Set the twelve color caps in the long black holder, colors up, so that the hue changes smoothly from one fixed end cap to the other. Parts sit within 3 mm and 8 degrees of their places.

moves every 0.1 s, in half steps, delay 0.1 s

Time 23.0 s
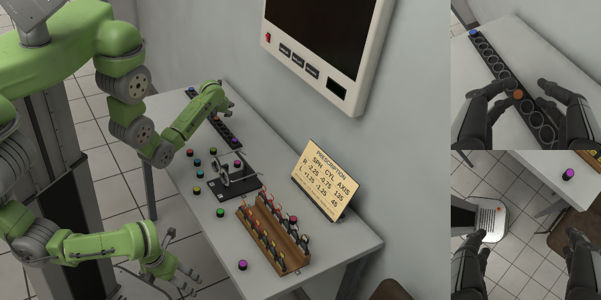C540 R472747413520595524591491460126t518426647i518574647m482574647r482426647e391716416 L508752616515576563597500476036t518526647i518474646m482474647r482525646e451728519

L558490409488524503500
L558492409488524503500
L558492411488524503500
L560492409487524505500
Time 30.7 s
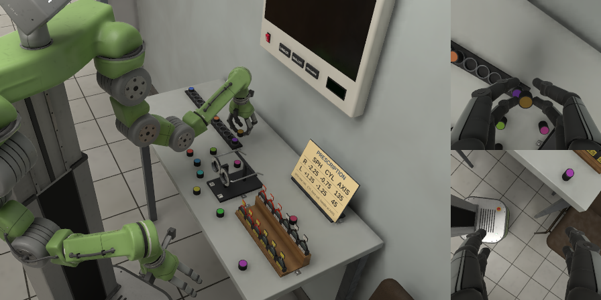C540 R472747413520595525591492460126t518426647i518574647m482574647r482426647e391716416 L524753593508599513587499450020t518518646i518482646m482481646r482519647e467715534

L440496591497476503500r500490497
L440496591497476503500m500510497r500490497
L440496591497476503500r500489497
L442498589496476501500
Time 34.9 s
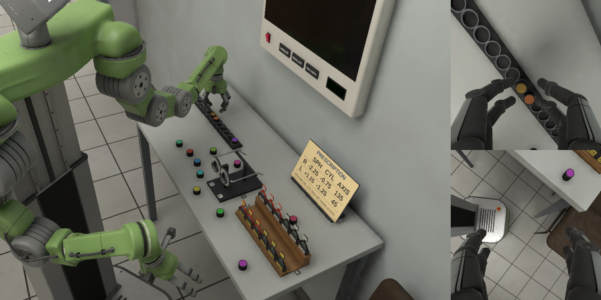C540 R472747413520595524591491460126t518426647i518574647m482574647r482426647e391716416 L503756628502600509598500480037t518526647i518474646m482475647r482526647e465704554

L555492408502524500500
L558498403502526500500
L557498405504526499500
L557498405503524497500e506526443
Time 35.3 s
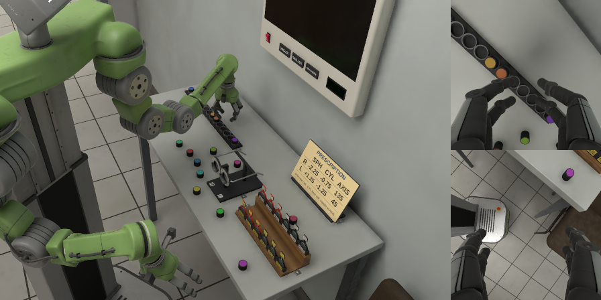C540 R472747413520595524591492460126t518426647i518574647m482574647r482426647e391716416 L515754607504599512593500462037t518526647i518474646m482475647r482526647e467711541

L556498403501524498500e505524447
L555500406501524498500e506518451
L555500406501526498500e507514453
L557498405501526498500e508510457
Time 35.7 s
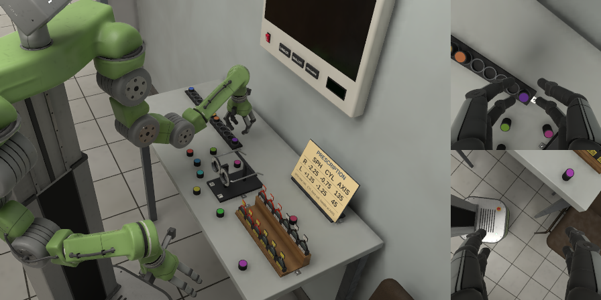C540 R472747413520595524591492460126t518426647i518574647m482574647r482426647e391716416 L528754587508599513584500446037t518526647i518474646m482475647r482526647e468715529

L555496406501524498500e508508459
L553496406501524498500e509506463
L553496406501524498500e511504468
L553496406500524498500e514500472
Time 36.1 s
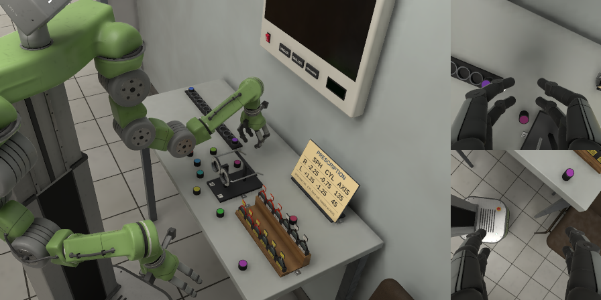C540 R472747413520595524591492460126t518426647i518574647m482574647r482426647e391716416 L541754566512598514573501431037t518526647i518474646m482475647r482526647e470717521

L552496404498524499500e518498473
L550496405498522500500e520496474
L548496403498522500500e522494474
L543498402498522500500e520494472
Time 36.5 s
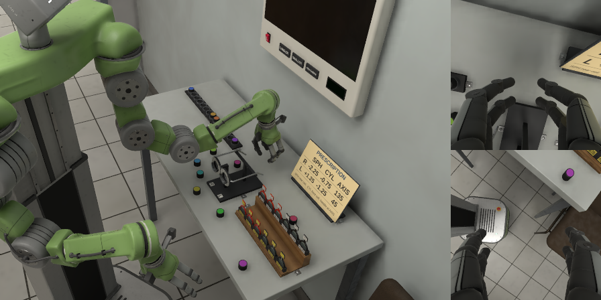C540 R473747413520595524591492460126t518426647i518574647m482574647r482426647e391716416 L553753545514598511560501420037t518526647i518474646m482475647r482526647e474716515

L541498399498522500500e522494472
L538498398498522500500e526492471
L536500398497520503500e528488470
L534500399497520503500e528488470
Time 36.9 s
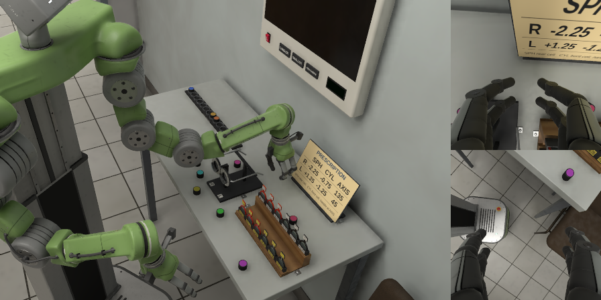C540 R472747413520595524591491460126t518426647i518574647m482574647r482426647e391716416 L562754523514599508546501411037t518526647i518474646m482475647r482526647e480714508

L529500396498520500500e525488467
L525502395498518500500e522490464
L522504398499516502500e522488464
L517508405499514502500e520490466
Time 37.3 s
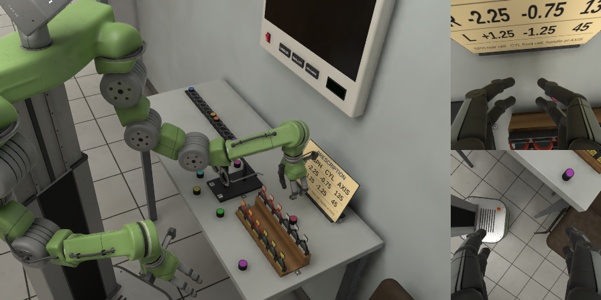C540 R472747413520595524591491460126t518426647i518574647m482574647r482426647e391716416 L568755500512599505533501406037t518526647i518474646m482475647r482526647e485711500

Re502500500 L513514420498512500500e517494471
L510524440498510500500
L503524464
L500510485
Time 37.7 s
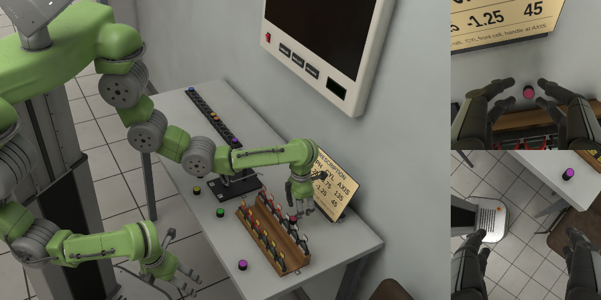C540 R472747413520595525591492460126t518426647i518574647m482574647r482426647e391716417 L571759486512599504526501404037t518526647i518474646m482475647r482526647e488710495

hold
hold
hold
hold
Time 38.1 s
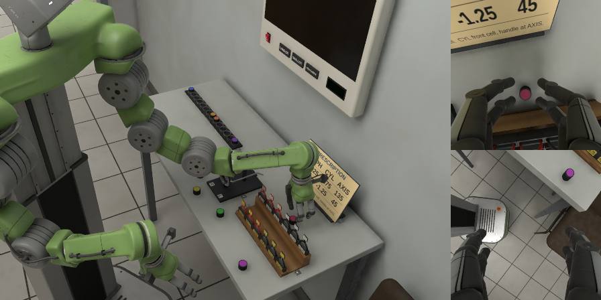C540 R472747413520595525591492460126t518426647i518574647m482574647r482426647e391716416 L571760486512599504526500404037t518526647i518474646m482474647r482526647e488711495

hold
hold
L496498501
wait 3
L498518500
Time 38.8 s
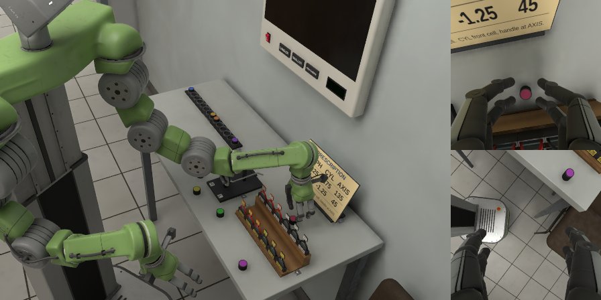C540 R472747413520595525591492460126t518426647i518574647m482574647r482426647e391716416 L571760486512599504526500404037t518526647i518474646m482475647r482526647e488711495

L498536500t500497500i500502500m500502500r500498500
L498536500t500497499i500504499m500504499r500496499
L498522500t500494499i500509498m500509498r500490498
L498510500t500499500i500501500m500501500r500499500
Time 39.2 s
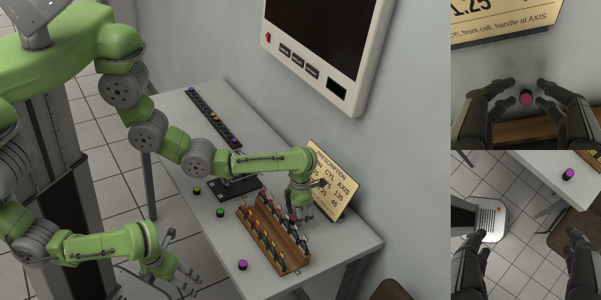C540 R472747413520595525591492460126t518426647i518574647m482574647r482426647e391716416 L571766486512599504526501404032t518524646i518476646m482477646r482523646e487712495

Lt500497499i500504499m500505499r500496499
Lt500502501i500497501m500496501r500504501
Lt500499501i500500501m500501501r500499501
Lt500497501i500502501m500498501r500502501
hold
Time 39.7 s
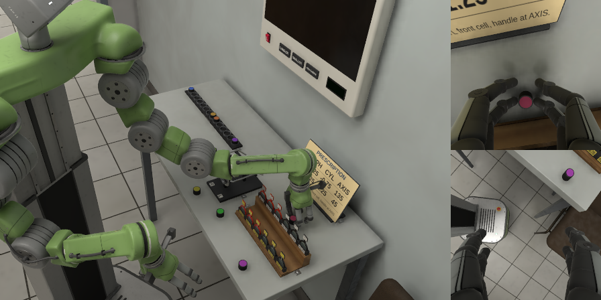C540 R472747413520595525591492460126t518426647i518574647m482574647r482426647e391716416 L571767486512599504526500404028t518522647i518478646m482478646r482522647e487713495

Lt500498499m500503499r500496499
Lt500495498i500507498m500510497r500490497
Lt500500501i500499500m500501500r500499500
Lt500497500i500504499m500504499r500496499
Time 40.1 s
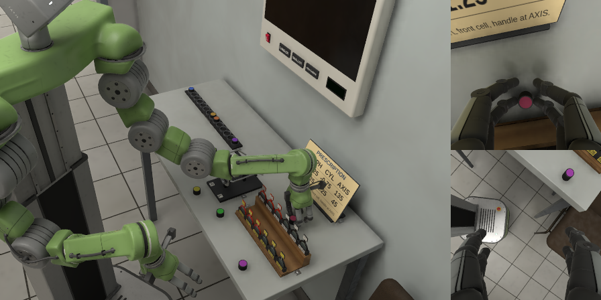C540 R472747413520595525591492460126t518426647i518574647m482574647r482426647e391716416 L571767486512599504526500404018t518517645i518483646m482480646r482520646e487713495

Lt500495499i500507498m500509498r500492498
L498494499t500492497i500511496m500513496r500487496
L498474499t500503500i500497501m500502500r500498500
L497454503t500505502
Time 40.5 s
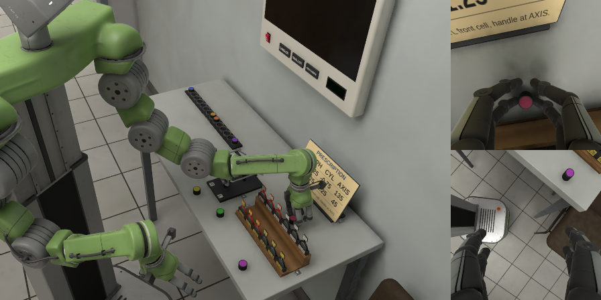C540 R472747413520595525591492460126t518426647i518574647m482574647r482426647e391716416 L571767486512599504526500404005t518511644i518490643m482481646r482519646e487712495

L491446523t500506502r500498500
L486448545500496500500m500503500r500497500
L482458568500492500500r500496500
L479470588500490500500m500504500
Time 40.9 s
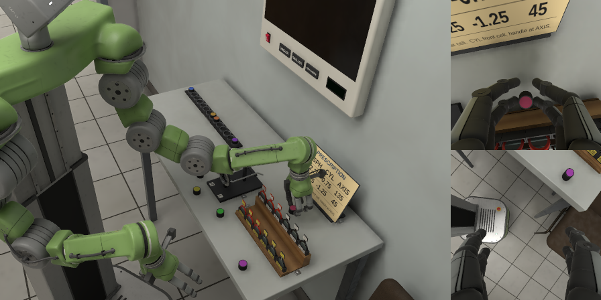C540 R472747413520595525591492460126t518426647i518574647m482574647r482426647e391716416 L569755493513599504528500404019t518518646i518482646m482480647r482520647e486710499

L475484597500488500500r500495499
L473492598500486500500
L471496596500484500500m500505498
L470496594500484500500r500495498
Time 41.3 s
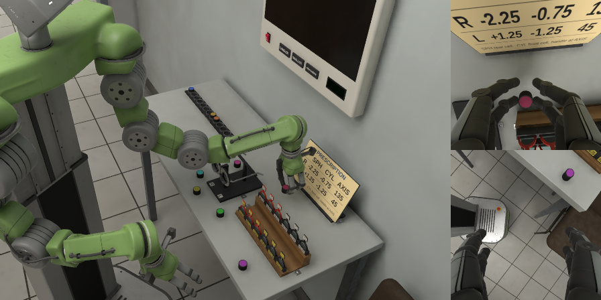C540 R472747413520595525591492460126t518426647i518574647m482574647r482426647e391716416 L564753514512599504537499407020t518518646i518482646m482480648r482520648e481712507

L468496595502484501500m500506498r500494498
L466498593502484501500
L466498593502484500500r500494498
L464498594500484500500m500506498
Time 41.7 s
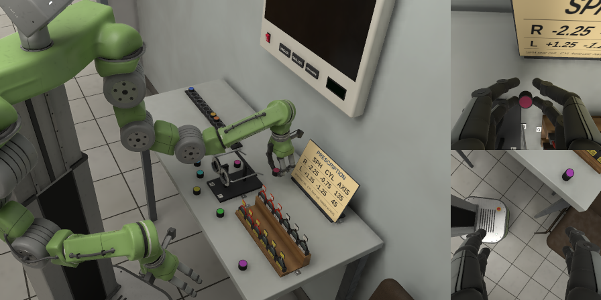C540 R472747413520595525591492460126t518426647i518574647m482574647r482426647e391716416 L557752535511599506548500413020t518518646i518482646m482480647r482520647e478712514

L466496593500484500500r500493498
L466496593500486500500m500507498
L466496587500486502500
L466494579502488501500r500493497
